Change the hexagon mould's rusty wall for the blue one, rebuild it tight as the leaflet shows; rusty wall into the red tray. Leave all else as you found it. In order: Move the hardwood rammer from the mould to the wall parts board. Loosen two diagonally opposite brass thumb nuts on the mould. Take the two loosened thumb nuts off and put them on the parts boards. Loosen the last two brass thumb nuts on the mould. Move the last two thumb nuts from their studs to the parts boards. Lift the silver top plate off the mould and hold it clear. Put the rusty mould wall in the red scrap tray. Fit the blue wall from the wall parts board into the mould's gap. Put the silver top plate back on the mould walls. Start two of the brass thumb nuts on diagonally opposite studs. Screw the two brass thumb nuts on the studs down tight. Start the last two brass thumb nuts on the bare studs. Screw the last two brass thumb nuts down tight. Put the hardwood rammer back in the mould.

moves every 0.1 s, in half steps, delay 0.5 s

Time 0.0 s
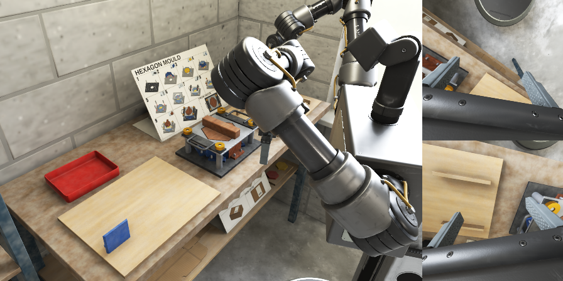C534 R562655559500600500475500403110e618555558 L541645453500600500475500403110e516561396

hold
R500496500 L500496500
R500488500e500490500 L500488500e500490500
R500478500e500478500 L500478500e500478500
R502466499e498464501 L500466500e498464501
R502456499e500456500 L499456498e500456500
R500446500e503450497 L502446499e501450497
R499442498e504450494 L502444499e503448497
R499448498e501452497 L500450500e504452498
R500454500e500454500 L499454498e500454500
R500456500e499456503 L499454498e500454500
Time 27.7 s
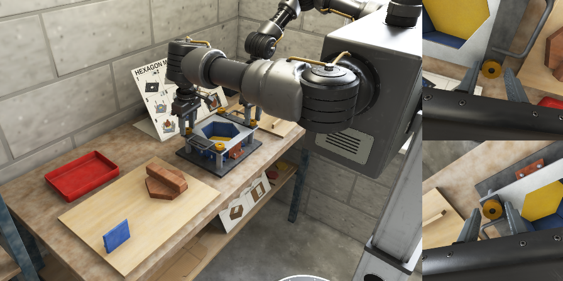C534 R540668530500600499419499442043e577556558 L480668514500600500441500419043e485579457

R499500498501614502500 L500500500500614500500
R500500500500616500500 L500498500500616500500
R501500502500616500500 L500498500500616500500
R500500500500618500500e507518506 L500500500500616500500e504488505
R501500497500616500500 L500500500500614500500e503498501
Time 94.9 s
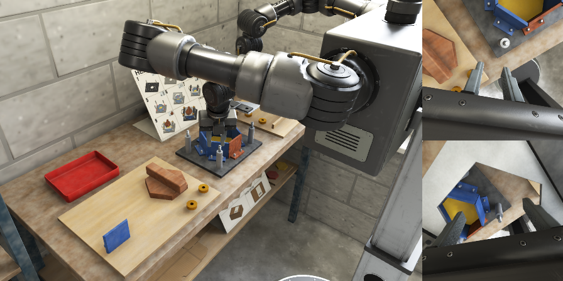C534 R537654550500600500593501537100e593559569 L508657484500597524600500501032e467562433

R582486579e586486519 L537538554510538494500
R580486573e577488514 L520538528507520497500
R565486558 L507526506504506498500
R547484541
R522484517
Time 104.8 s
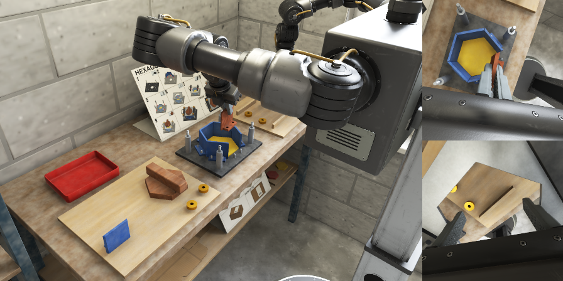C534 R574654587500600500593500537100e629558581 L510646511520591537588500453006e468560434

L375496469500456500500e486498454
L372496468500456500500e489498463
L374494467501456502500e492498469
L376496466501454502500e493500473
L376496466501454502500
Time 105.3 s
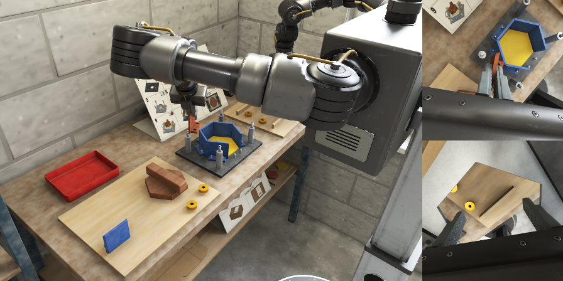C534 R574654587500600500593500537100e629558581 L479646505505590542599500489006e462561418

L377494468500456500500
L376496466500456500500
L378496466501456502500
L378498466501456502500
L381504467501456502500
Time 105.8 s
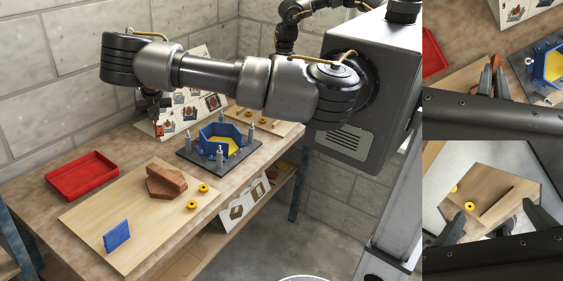C534 R574654587500600500593500537100e629558581 L448646498488591541596500527006e459561411

L388526468500458500500
L404554472501464502500
L434586481501476502500
L465600488501488502500
L489594494
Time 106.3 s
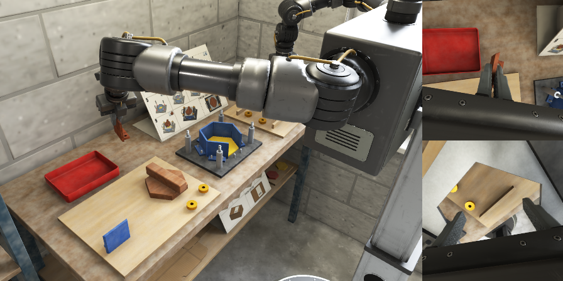C534 R574654587500600500593500537100e629558581 L417646490475591534580500561006e460564413

L500566496
L506534498501500502500
L506510498
hold
hold
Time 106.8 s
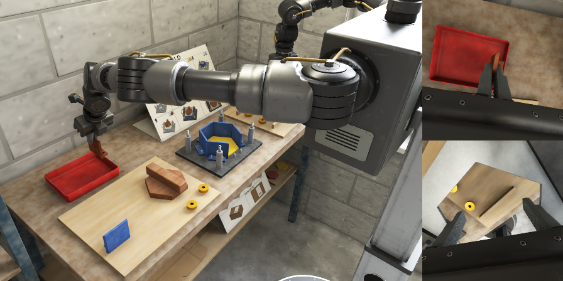C534 R574654587500600500593500537100e629558581 L402666486469591528567500574006e464580424

hold
hold
hold
hold
hold
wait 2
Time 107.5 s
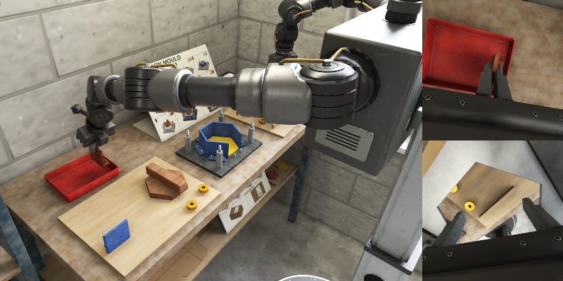C534 R574654587500600500593500537100e629558581 L402671486468590528567500574006e465584425

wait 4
L502510499
L502524504
L503538503
L502538499
L502530495
L502520495
L500514496
L501512497
hold
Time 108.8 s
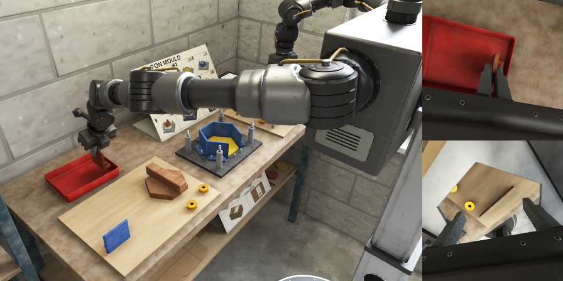C534 R574654587500600500593500537100e629558581 L402677487468590528567500574006e468590430

hold
hold
hold
hold
hold
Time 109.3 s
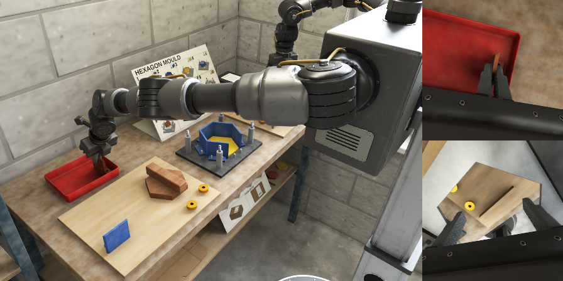C534 R574654587500600500593500537100e629558581 L402682487468591528567500574006e471594433

hold
hold
hold
hold
hold
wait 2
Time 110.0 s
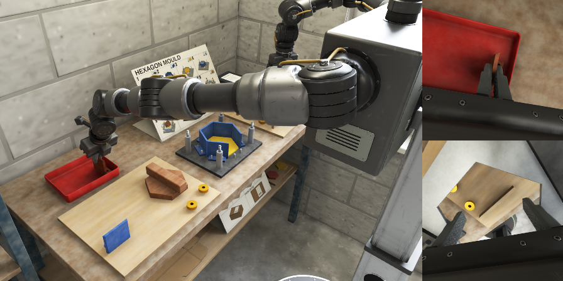C534 R574654587500600500593500537100e629558581 L402682487468591528567500574006e471594433

hold
L500496496
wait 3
L502496495
hold
hold
L501496497
hold
L501498497500500500526
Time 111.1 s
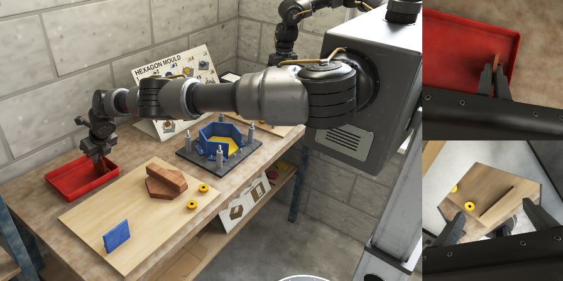C534 R574654587500600500593500537100e629558581 L402682487468591528567500574006e470593432

hold
hold
L500498496
hold
hold
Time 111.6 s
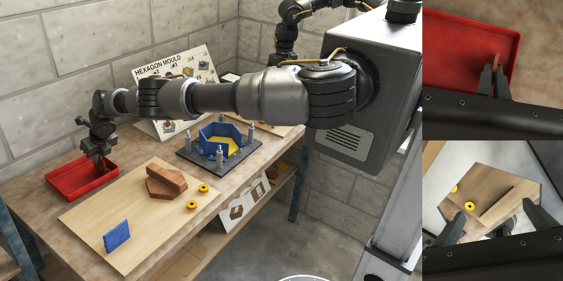C534 R574654587500600500593500537100e629558581 L402682487468591528567500574008e470593432

L500486496
L501466497
L500434496
L501404493500498500500
L506390478499490498500
L517392456498478494500
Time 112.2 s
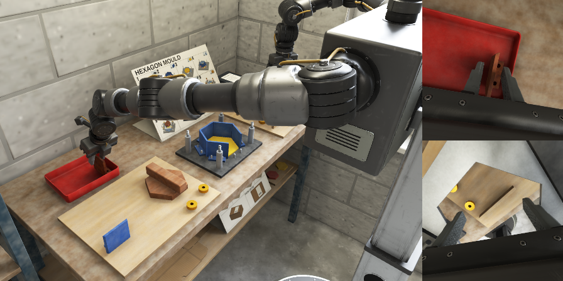C534 R574654587500600500593500537100e629558581 L402682487468591528567500574032e470593432

L528414426494464491500
L539442400492450486500
L546472384493440483500
L549490376493434483500
L551500376495434483500
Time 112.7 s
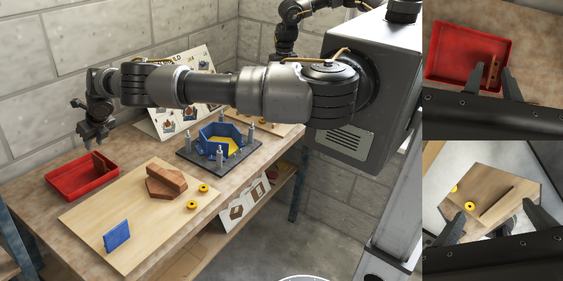C534 R574654587500600500593500537100e629558581 L403661484467591525561500579032e462576420

L553502377496434480500e491490430
L555502376498434479500e494480427
Re502490499 L556502378501434480500e498468425
L556502378503434481500e503466417
L556504378505434481500e507476406
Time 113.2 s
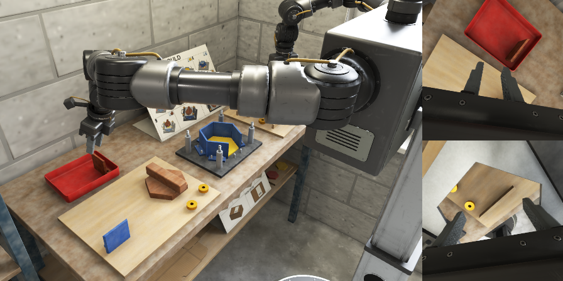C534 R574654587500600500593500537100e629558581 L414653458471595506518500598032e457569401

L555502380507432480500e512484398
L554506383508432482500e518496391
L552522390508438484500e523510393
L547546403510446487500
L535560427509458490500
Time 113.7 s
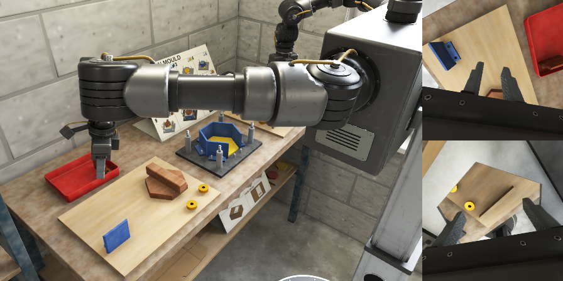C534 R574654587500600500593500537100e629558581 L427653430486599495464499593032e457563381

L519562456504476494500
L507546480501490497500
hold
L501506497
hold
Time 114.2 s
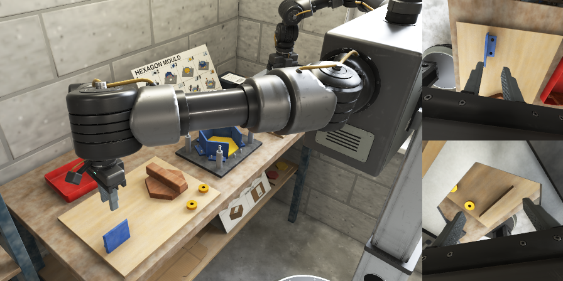C534 R574654587500600500593500537100e629558581 L438661407499600500424499565032e463567357

hold
hold
hold
hold
L501500497
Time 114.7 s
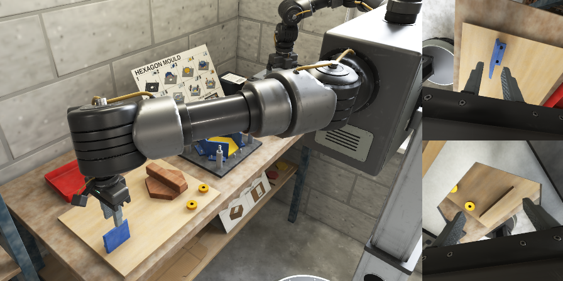C534 R574654587500600500593500537100e629558581 L439667405500600500421500562032e463569356

hold
hold
L500500496
hold
hold
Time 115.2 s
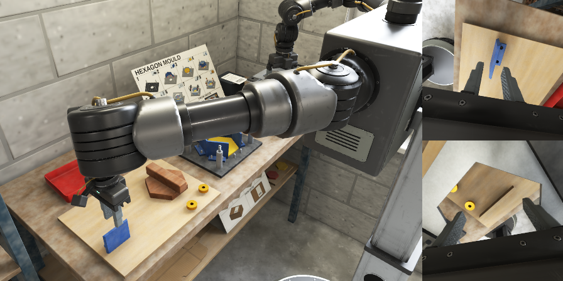C534 R574654587500600500593500537100e629558581 L439667405500600500422500562032e463569356

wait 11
L501514502
L500530504
L500544504502502499500
L500544500
L501542497
L501538497501500502500
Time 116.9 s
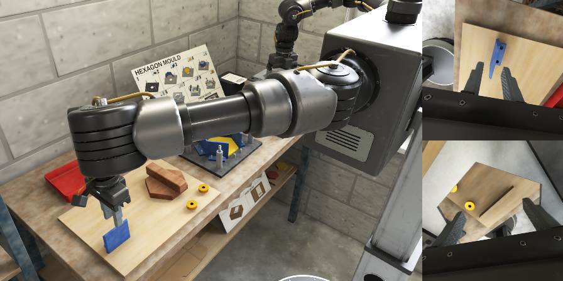C534 R574654587500600500593500537100e629558581 L439668405500600500421500562032e463570356

L501530497
L501520497
hold
hold
hold
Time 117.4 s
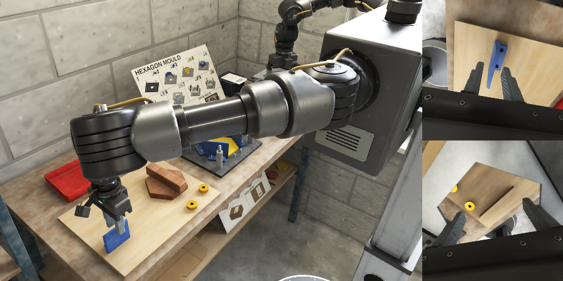C534 R574654587500600500593500537100e629558581 L439678406500600500422500563032e462575360

L502500495500500500468
hold
hold
hold
hold
hold
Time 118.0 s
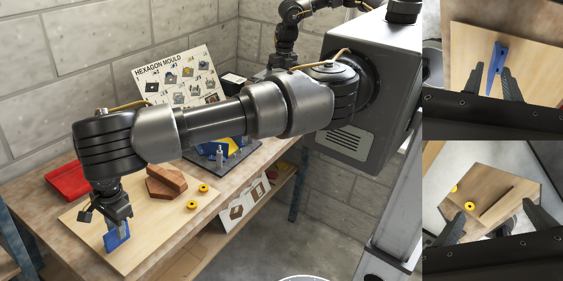C534 R574654587500600500593500537100e629558581 L439681406500600500422500563032e462576361

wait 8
L501482497
L501460497
L499426498
L501400497
L508382503502506499500
L516380513502514499500e507448484
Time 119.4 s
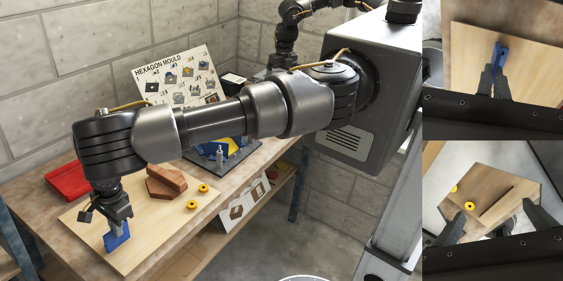C534 R574654587500600500593500537100e629558581 L439681406500600500422500563006e462576361

L531398535500532500500e498444512
L549420558500552500500e491438536
L566452577500568500500e485448558
L573474589500576500500e481462575
L579490593500580500500e481474590
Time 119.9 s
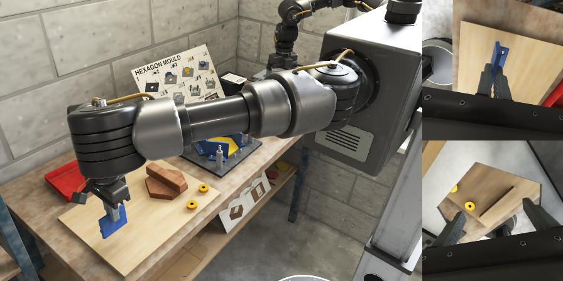C534 R574654587500600500593500537100e629558581 L440660407500600501423500564006e464566355

L578496591500580500500
L578498591502582499500
L578498591502582499500
L578496591502582499500
L578496591500580500500e504484617
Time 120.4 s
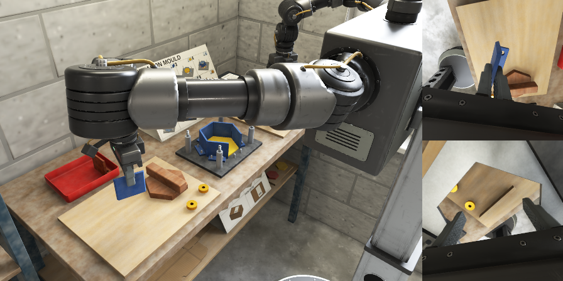C534 R574654587500600500593500537100e628557581 L453646424500600500463500593006e460555369

L580496590500582500500e513482622
L577496589500580500500
L578496591502580499500
L576496590502580499500
L576496590502580499500
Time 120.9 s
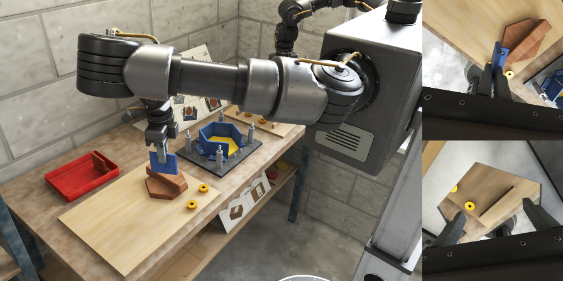C534 R574654587500600500593500537100e629558581 L471647447500600500532500595006e458553396

L578496591502582499500e551490613
L578496591500582500500e559488612
L578496591500580500500e565490607
L577496589502578499500e568494598
L577496589502580499500e571492590
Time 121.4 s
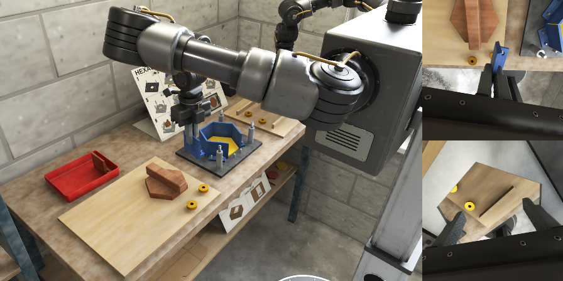C534 R574654587500600500593500537100e629558581 L490647470500600499585500553006e465551424

L575502588502580499500e577502588
L571512583502576499500e576514579
L560534568502562499500e567532568
L542550545502544499500
L519552520503524501500
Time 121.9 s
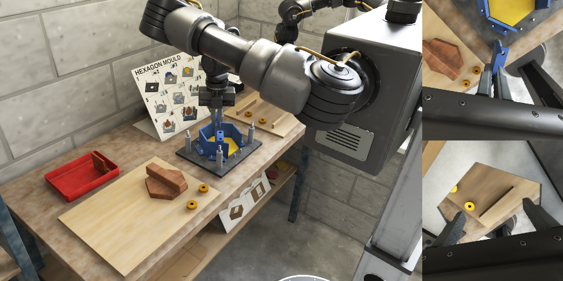C534 R574654587500600500593500537100e629557581 L509647494500600499599499487006e481549451

L505542502
L500522494
hold
hold
hold
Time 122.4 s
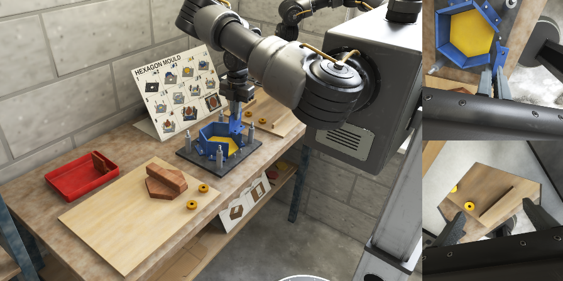C534 R574654587500600500593500537100e629557581 L523655512500600499579499439006e496556466

hold
hold
hold
L500494494
hold
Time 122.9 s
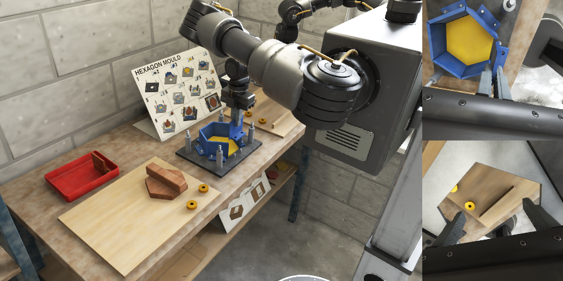C534 R574654587500600500593500537100e628557581 L523659512500600500578500437006e496559466

hold
hold
hold
hold
hold
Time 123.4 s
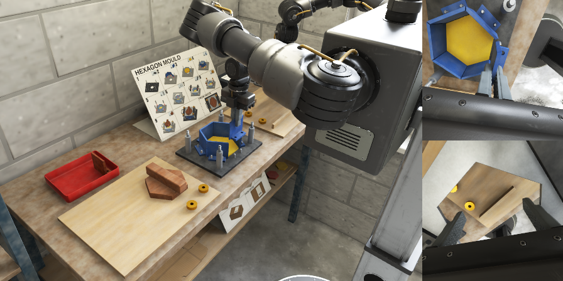C534 R574654587500600500593500537100e629557581 L523659512500600500578500437006e496559466

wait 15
L502498495
L505512491
L506528489
L505540491
L502540495502498499500
L499538498
L497532497
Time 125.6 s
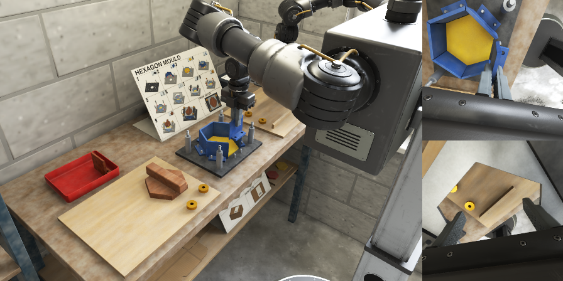C534 R574654587500600500593500537100e629557581 L523660512500600500578500437006e496559466

L497528499
L498522496
L500512496
L500502496
hold
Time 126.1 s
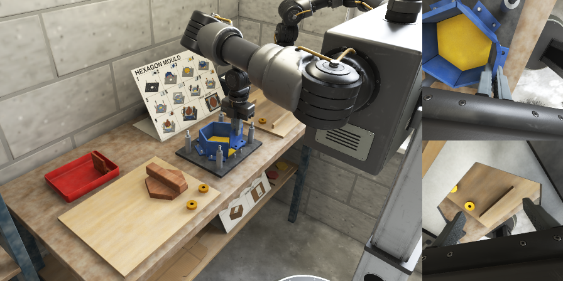C534 R574654587500600500593500537100e629557581 L524670511500600500579500438006e496567467

hold
hold
hold
hold
hold
hold
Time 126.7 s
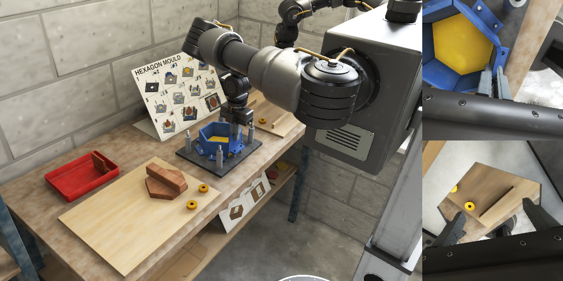C534 R574654587500600500593500537100e629557581 L523674512500600500579500438006e497570467

hold
L500500496
L500504496
L502508495
L503508497
L501508497
L500508496
L500508496
L500508496
L500506496
L502506495
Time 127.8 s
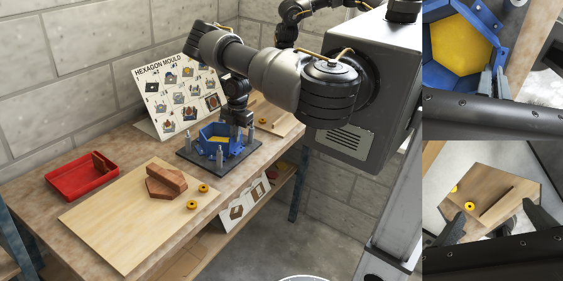C534 R574654587500600500593500537100e629557581 L523677512500600500579500438006e497572468

L502508495
L500508496
hold
L500502496
hold
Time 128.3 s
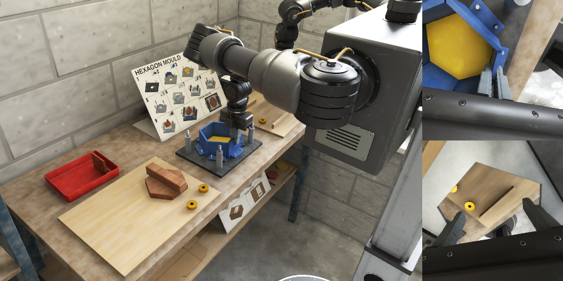C534 R574654587500600500593500537100e629557581 L523679512500600500579500438006e498574468

hold
hold
hold
hold
hold
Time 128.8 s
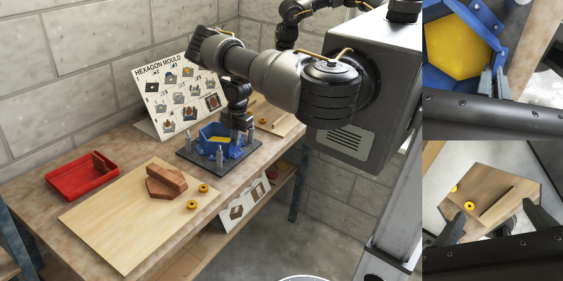C534 R574654587500600500593500537100e629557581 L523680512500600500578500438006e498575468

hold
hold
L500496496
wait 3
R496484491 L500498496500500500526
R493484488
R489486483
R485486480
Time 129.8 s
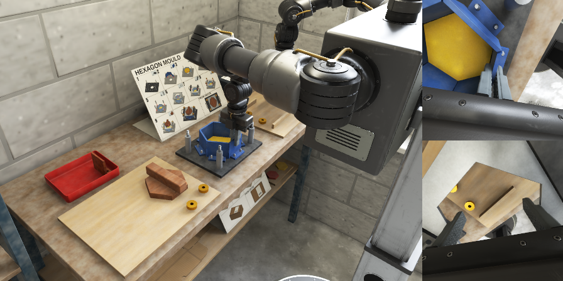C534 R574654587500600500593500537100e629557581 L523680512500600500578500438006e498575468

R479486476
R475484471 L501494497
R467484462 L500476496
R459486452 L500452496
R450486445 L497420493500498500500
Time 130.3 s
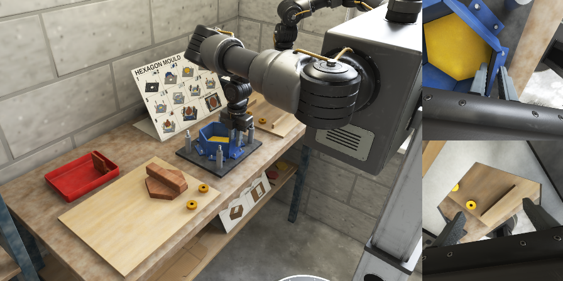C534 R572654585500600500593500537100e627558580 L523680512500600500579499438032e498575468

R445486440 L490398487500492500500
R441484435 L474396467500476500500
R440484432e435490479 L452410446500458500514
R430484423e427490474 L433440426500442500500
R420484416e414492464 L422470415500432500500
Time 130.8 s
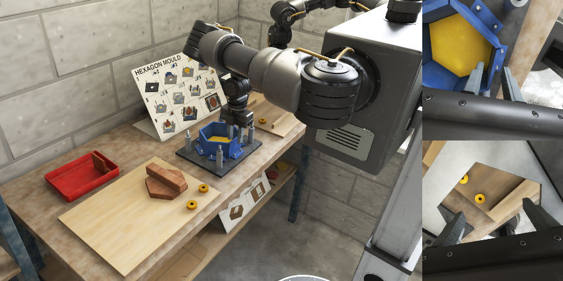C534 R563654576500600500593500536100e618558579 L523672512500600500579500438032e496569467

R414486410 L416490411500426500500
R414486410 L415496409500426500500
R414486412 L415498409500424500500
R416486411 L417498408500424500500e442502400
R418488410 L420498410500426500500e451500401
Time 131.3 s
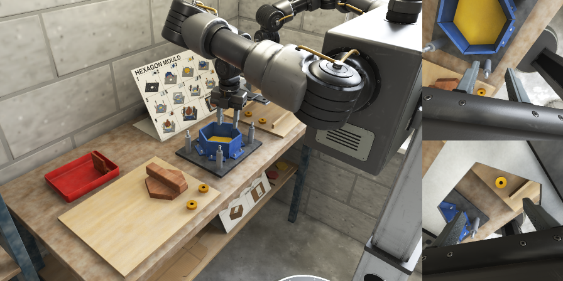C534 R547654559500600500593500536100e600558573 L511654499500600500596500471046e481557453

R418490410 L421498411500426500500e456500397
R422508415 L418502410498426501500
R428530424 L420508416500430500500
R450554445 L439516434500444500500
R473564470 L463520457500464500500
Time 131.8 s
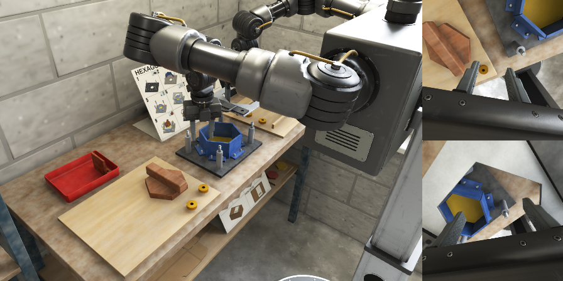C534 R526654538501600500593500536100e577560559 L490654478500600501594500534046e465557428

R493556492 L485514480498482501500
R503536501
R506512504
hold
L502498495
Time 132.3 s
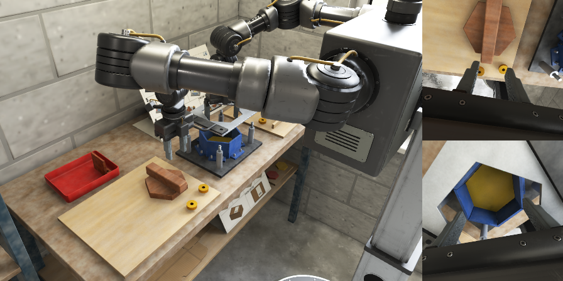C534 R510665522501600500593499537100e562570542 L473657460501600501565499576046e459561407

hold
hold
hold
hold
L505496502
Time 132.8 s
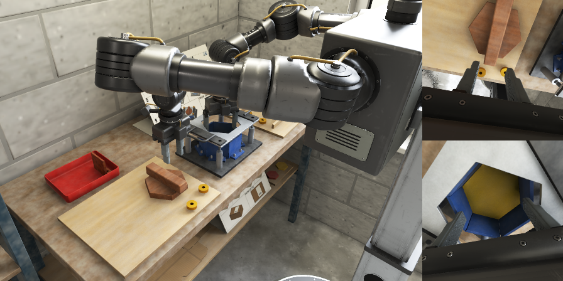C534 R510672522500600500593500537100e561575541 L473657459500600500562500578046e458562407

L505498502
L504498500
hold
hold
hold
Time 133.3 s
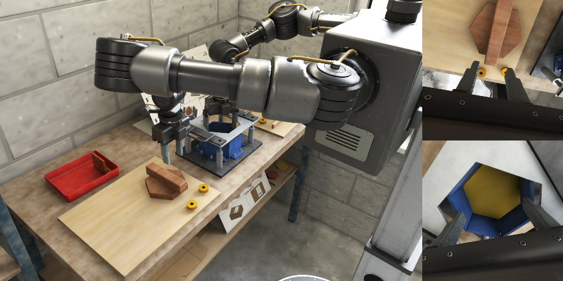C534 R510672522500600500593500537100e561575541 L473657460500600500563500578046e459562407

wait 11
R502488499
R502492499501500502500
R504496498
R504498498
R504498498
R502498499
